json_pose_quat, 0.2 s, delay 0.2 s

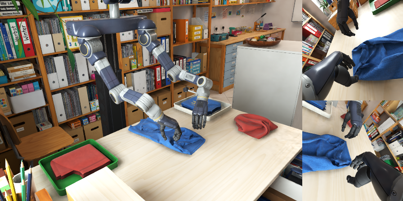R 608 -116 103, 1 0 -100, 55 84 0, 30, tips 15 25 124, 21 69 125, 4 69 125, -13 70 121, -28 72 109. L 613 92 91, -1 0 -100, -42 91 1, 30, tips 15 -24 124, 21 -69 125, 4 -69 125, -12 -70 122, -28 -72 109. Base. Camera 1299 -831 717, -70 61 -38, 67 74 -5
{"right": {"position": [0.608, -0.116, 0.103], "rotation": [0.003, 0.286, 0.958, 0.000], "gripper": 0.030, "thumb": [0.015, 0.025, 0.124], "index": [0.021, 0.069, 0.125], "middle": [0.004, 0.069, 0.125], "ring": [-0.013, 0.070, 0.121], "little": [-0.028, 0.072, 0.109]}, "left": {"position": [0.613, 0.092, 0.091], "rotation": [0.002, 0.215, -0.977, -0.003], "gripper": 0.030, "thumb": [0.015, -0.024, 0.124], "index": [0.021, -0.069, 0.125], "middle": [0.004, -0.069, 0.125], "ring": [-0.012, -0.070, 0.122], "little": [-0.028, -0.072, 0.109]}, "base": [0.000, 0.000, 0.000]}

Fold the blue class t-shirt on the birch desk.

{"right": {"position": [0.598, -0.109, 0.097], "rotation": [0.003, 0.349, 0.937, -0.001], "index": [0.021, 0.068, 0.125]}, "left": {"position": [0.606, 0.068, 0.072], "rotation": [0.003, 0.166, -0.986, -0.001], "little": [-0.027, -0.072, 0.109]}}
